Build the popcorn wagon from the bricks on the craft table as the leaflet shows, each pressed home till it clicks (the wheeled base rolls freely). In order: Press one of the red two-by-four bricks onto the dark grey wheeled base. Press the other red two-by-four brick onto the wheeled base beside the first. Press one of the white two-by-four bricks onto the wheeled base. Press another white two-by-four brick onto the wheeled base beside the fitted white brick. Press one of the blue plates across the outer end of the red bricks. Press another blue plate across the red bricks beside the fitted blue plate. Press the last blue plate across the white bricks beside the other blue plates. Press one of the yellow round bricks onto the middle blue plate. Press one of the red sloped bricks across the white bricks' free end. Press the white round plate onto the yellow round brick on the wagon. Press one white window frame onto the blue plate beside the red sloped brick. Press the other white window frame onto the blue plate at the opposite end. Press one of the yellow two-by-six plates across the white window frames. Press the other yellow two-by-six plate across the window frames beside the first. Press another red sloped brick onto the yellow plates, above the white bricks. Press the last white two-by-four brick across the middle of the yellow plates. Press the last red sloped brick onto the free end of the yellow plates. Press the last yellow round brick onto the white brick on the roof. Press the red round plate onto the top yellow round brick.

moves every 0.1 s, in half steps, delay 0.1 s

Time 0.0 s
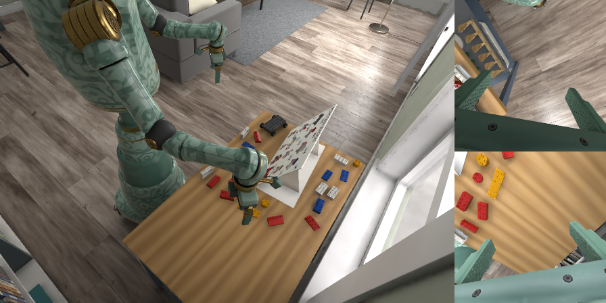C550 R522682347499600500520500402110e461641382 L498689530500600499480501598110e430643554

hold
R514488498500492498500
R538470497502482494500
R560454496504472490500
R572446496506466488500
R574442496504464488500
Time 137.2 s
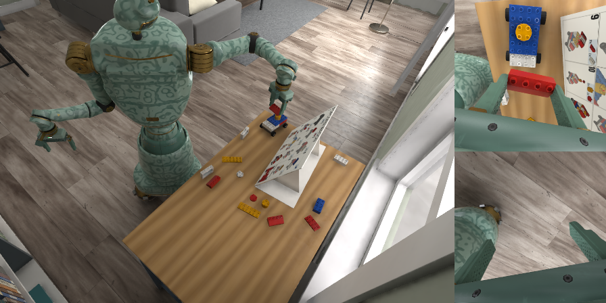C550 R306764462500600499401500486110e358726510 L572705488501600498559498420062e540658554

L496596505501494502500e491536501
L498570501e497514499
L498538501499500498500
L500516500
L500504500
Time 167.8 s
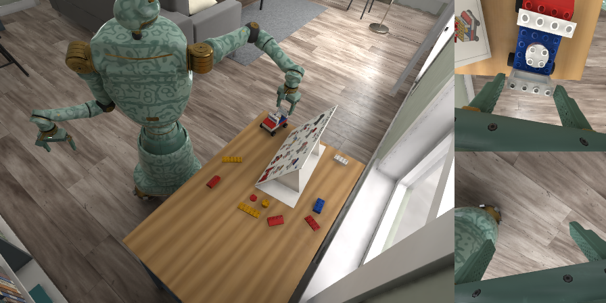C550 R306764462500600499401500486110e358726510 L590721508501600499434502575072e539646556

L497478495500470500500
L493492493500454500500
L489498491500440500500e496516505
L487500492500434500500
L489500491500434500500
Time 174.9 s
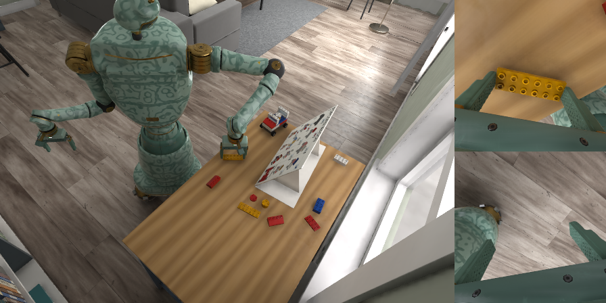C550 R306764462500600499401500486110e358726510 L522740441500600498400500497095e560654496

L580438579501474502500e485508651
L585440583501472502500e469514645
L588444583501470502500e457514631
L592448585502470499500
L597458589502468499500
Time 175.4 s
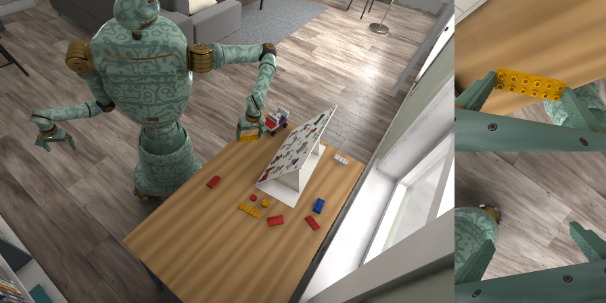C550 R306764462500600499401500486110e358726510 L543723459499600497403498475095e555656532

L597464589503468501500e453488581
L598474591503468501500e456492565
L598484591502468499500e462492551
L598492591502468499500e469492540
L593496587502470499500e477492527
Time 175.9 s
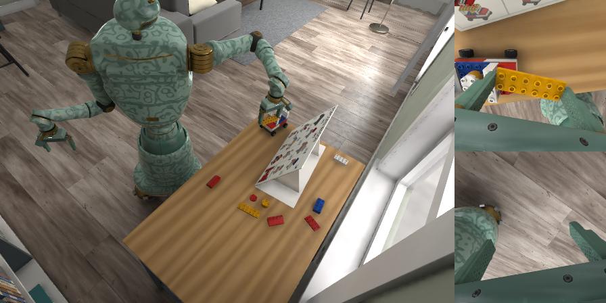C550 R306764462500600499401500486110e358726510 L565716480499600497413498452095e543654552

L575504570502476499500e485496517
L552510550502484499500e493502507
L528510527502492499500
L511508509
hold
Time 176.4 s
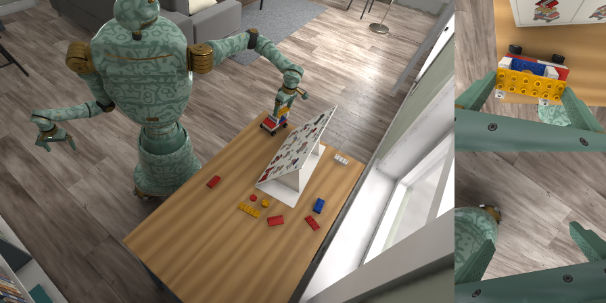C550 R306764462500600499401500486110e358727510 L584716498499600498425498434095e540654556

hold
hold
L498506501501498497500
L499514503
L499514503
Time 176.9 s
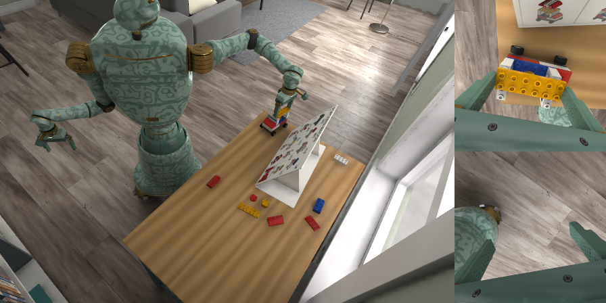C550 R306764462500600499401500486110e358727510 L585718498501600498425500434095e540654556

L499508503
L498504501
L500504500
L500502500
L498502501
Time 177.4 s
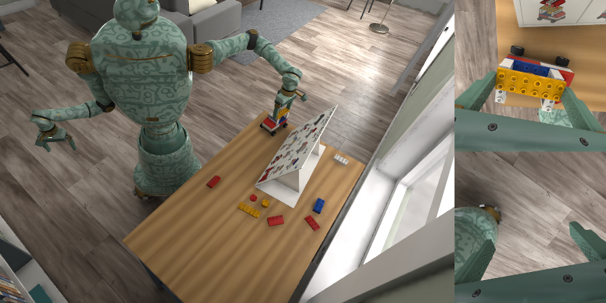C550 R306764462500600499401500486110e358727510 L585720498501600499425500433095e539655556

L500502500
L502502499500500500500
L502504499
L500506500
L501508502
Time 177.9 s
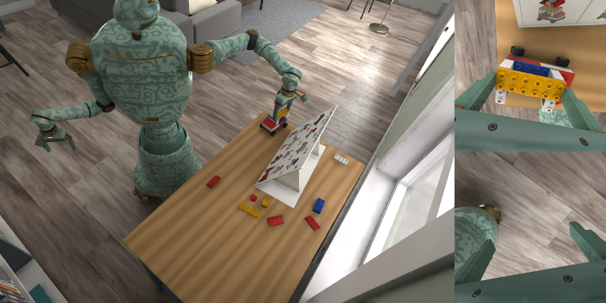C550 R306764462500600499401500486110e358727510 L585720498501600499425500434095e539655556

L501512502
L501514502
L500514500
hold
hold
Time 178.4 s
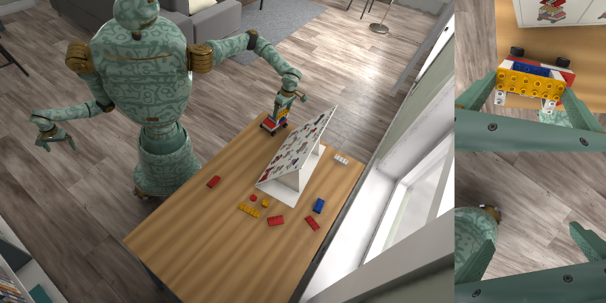C550 R306764462500600499401500486110e358727510 L585721498502600498425500434095e539655556

L501512502
hold
hold
hold
L501508502
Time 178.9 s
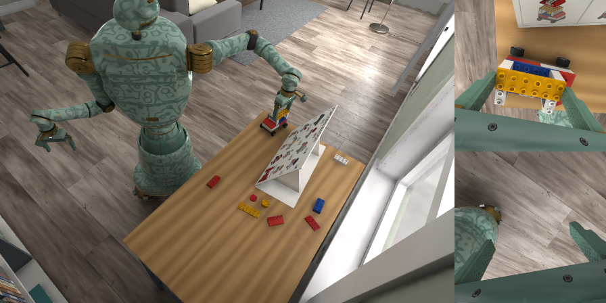C550 R306764462500600499401500486110e358727510 L585721498501600498425500434095e539655556

L501504502
L500502500
L500500500500500500510
L500500500500500500509
hold
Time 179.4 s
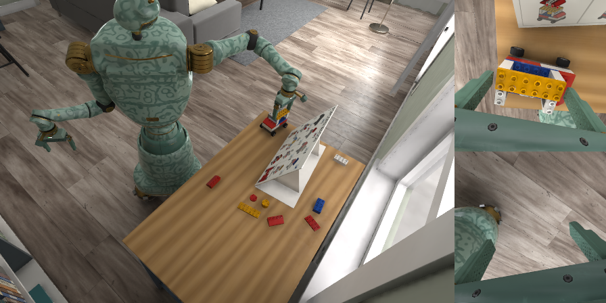C550 R306764462500600499401500486110e358727510 L585721498502600498425500434105e539655556

hold
L498496501
L500474500
L497454495500502500500e499482503
L481450467500510500500e509484492
L463462433500518500506e522490476
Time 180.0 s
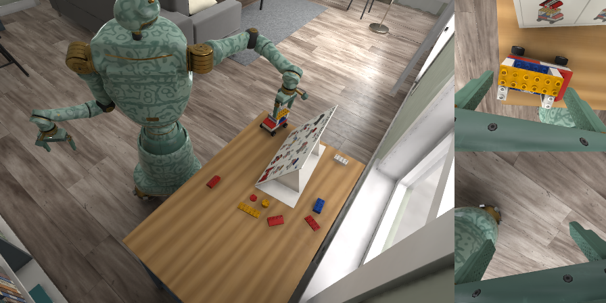C550 R306764462500600499401500486110e358726510 L584716498502600498425500434104e539653556

L450484406500526500500e535498458
L443504396500530500500e544504443
L440514394500530500500e548506430
L439514392500530500500e548506423
L439514392500532500500e547504414
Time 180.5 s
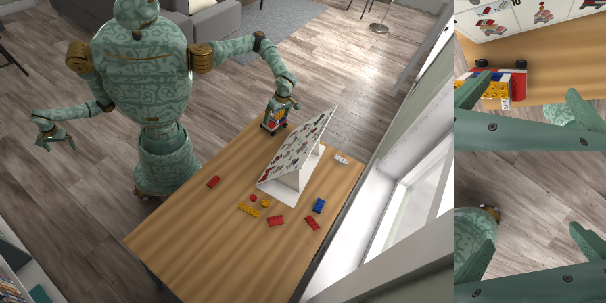C550 R306764462500600499401499486110e358726510 L572713475502600498412501452110e548652545

Re497500502 L440514391500532500500e544502407
L440514391500532500500e539500395
L439516392500530500500
L440512391498530501500
L441514393498532501500
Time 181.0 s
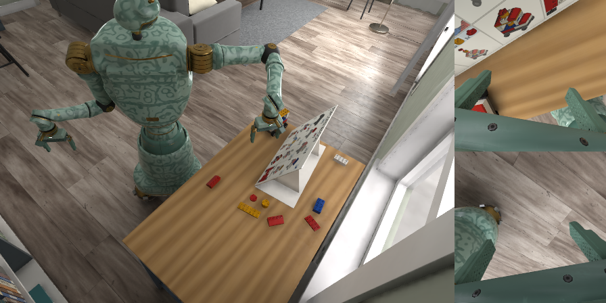C550 R306764462500600500401500486110e358726510 L557716449502600499403502476110e559653519

L441514393500532500500
L442514390499530498500
L442514390497530499500
L444514389498532501500e474496381
L450514387500532500500
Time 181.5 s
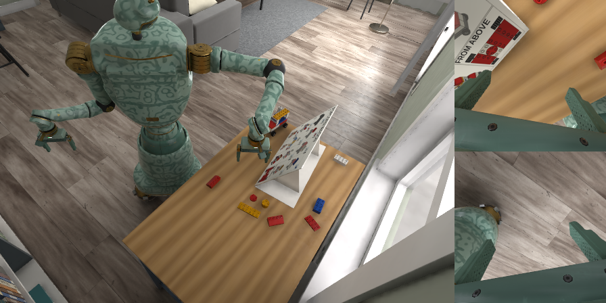C550 R306764462500600500401499486110e358726510 L539720418502600499400502507110e559652487

L458514382499534498500
L474516381497534499500
L495516379497536499500
L526518390497534499500
L551522407499528498500
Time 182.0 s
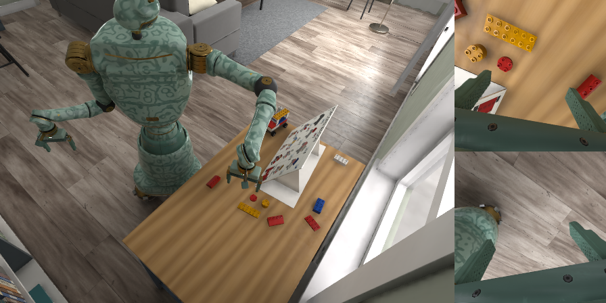C550 R306764462500600500401500486110e358726510 L530724391501600499406501533110e546653457

L549532439497518499500
L529538471497510499500
L515528490
hold
hold
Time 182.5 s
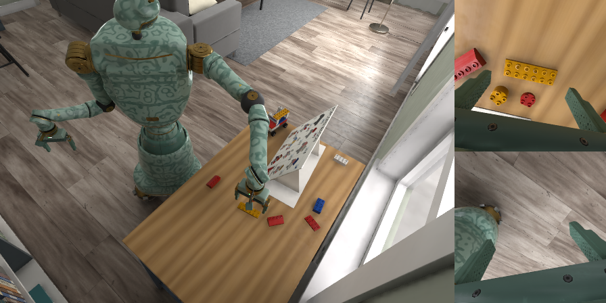C550 R306764462500600499401500486110e358726510 L537733374501600499414501550110e535659445

hold
hold
hold
L503500501
hold
hold
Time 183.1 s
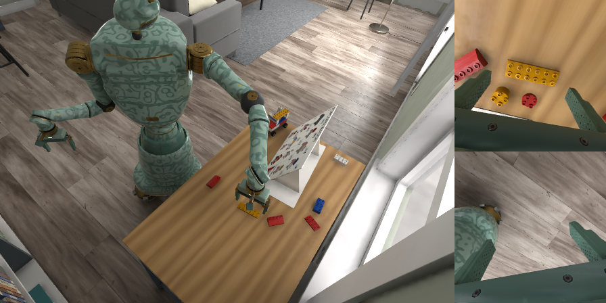C550 R306764462500600499401500486110e358726510 L538733374501600498413502550110e535659445

hold
L497518502499500503500
L496538505501500504500
L498550504
L497546502
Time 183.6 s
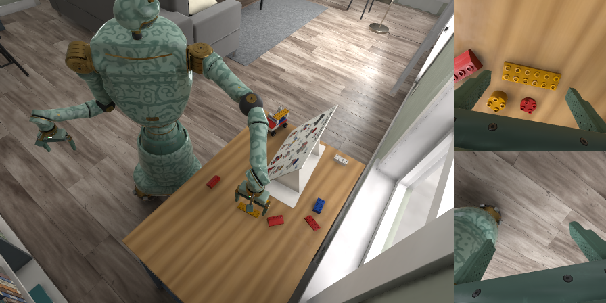C550 R306764462500600499401500486110e358726510 L538738374499600499413500550110e534662445

L498534501
L499520503
hold
L500502500500500500460
L500498500500500500460
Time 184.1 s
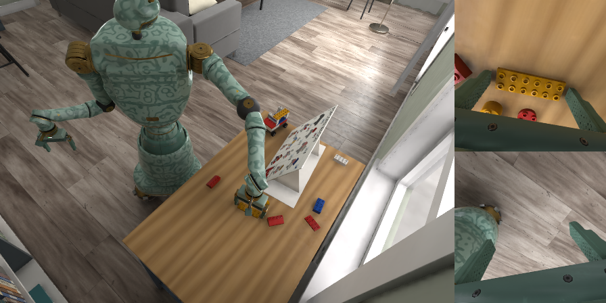C550 R306764462500600499401500486110e358726510 L537745374499600499413500550110e532666444

L500500500500500500460
L501500502500500500490
L498494501500500500490
L500474500500500500490
L498446504
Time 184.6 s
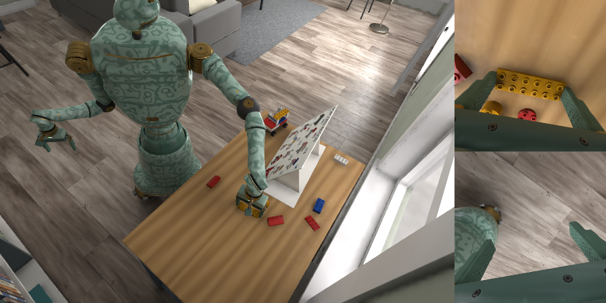C550 R306764462500600499401500486110e358726510 L537744374499600499413500550095e532666444

L484422520498494501500
L469416544500488500500
L460436577501478502500
L461464605501468502500
L483480624502464503500
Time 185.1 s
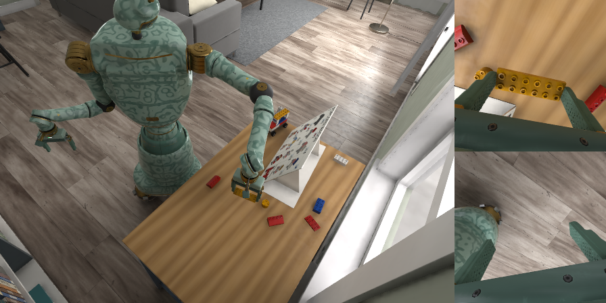C550 R306764462500600499401500486110e358726510 L532727382500600497410501543095e543655454

L508482629502464503500
L529482627504466502500
L541482624504466502500
L551482622503466501500
L555484620501468502500
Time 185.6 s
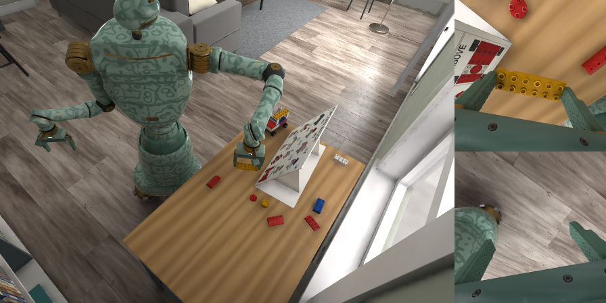C550 R306764462500600499401500486110e358726510 L537722417499600498400499510095e558652483

L555484620501468502500
L556484619503468501500e498500631
L556484619503468501500e485504630
L556484619503468501500e473504630
L556482619501468502500e463500622
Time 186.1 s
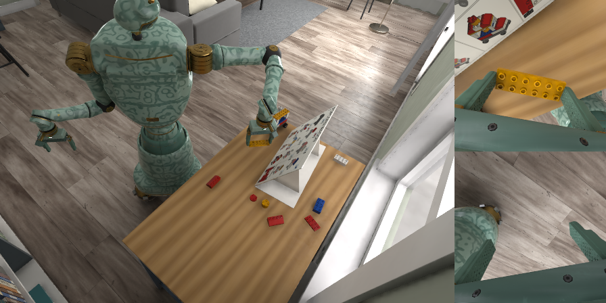C550 R306764462500600499401500486110e358727511 L552718448499600498402499481095e559652517

L558484620503468501500e455500613
L559484619503468501500e448500606
L558484617503468501500
L559482619502468499500
L558484620502468499500e441486575
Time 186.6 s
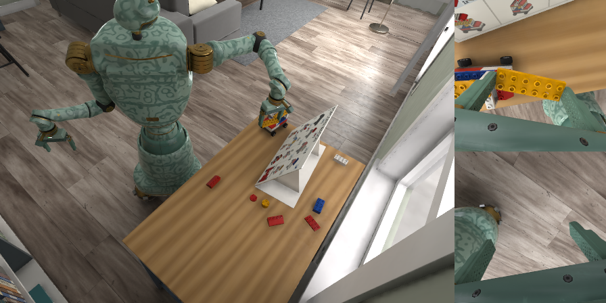C550 R306764462500600499401500486110e358726510 L567714478499600498411498454095e547652546

L557488616503468501500e447492561
L552494605501472502500e456494546
L538514576502480499500
L520532542502488499500
L508528516
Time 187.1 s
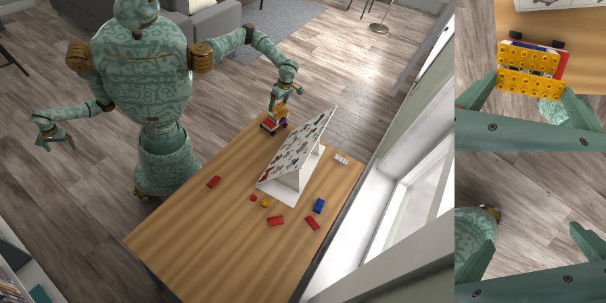C550 R306764463500600499401500486110e358726510 L579714503499600498424498435095e535650560

hold
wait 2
L500500500
hold
hold
L498500501
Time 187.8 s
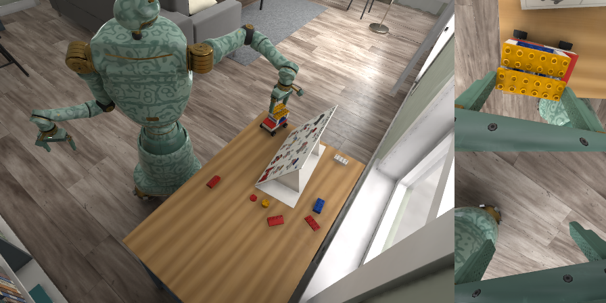C550 R306764462500600499401500486110e358726510 L580717504499600498425498434095e534651561

hold
L500500500
hold
L500500500
L498506501501500497500
L498512501499498496500
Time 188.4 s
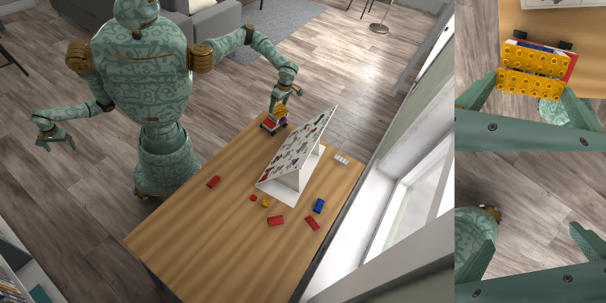C550 R306764462500600499401500486110e358726510 L580717504499600499425498434095e534651561

L499512498
L500508500
L500506500
L500504500
L502502499
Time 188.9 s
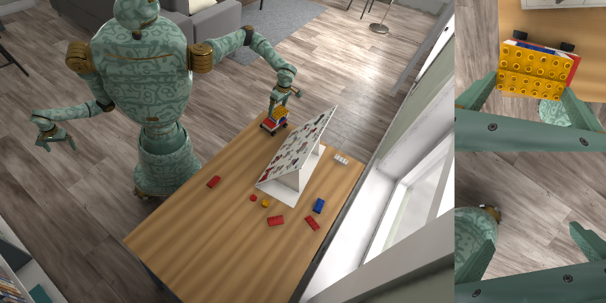C550 R306764462500600499401500486110e358726510 L579720504501600498426500433095e534653561

hold
hold
L498502501
L500504500
L500506500
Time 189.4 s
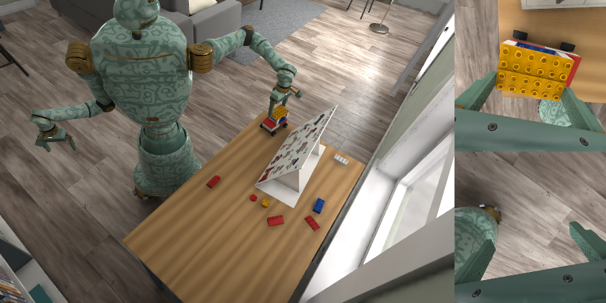C550 R306764462500600499401500486110e358726510 L579720504501600498426500433095e534653561

L500508500
L500512500
L500514500
L500514500
L500512500
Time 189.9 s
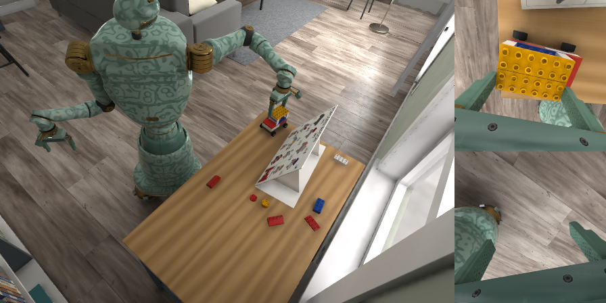C550 R306764462500600499401500486110e358726510 L579721504501600498426500433095e534653561

hold
hold
L500508500
L500504500
L500502500e498508501
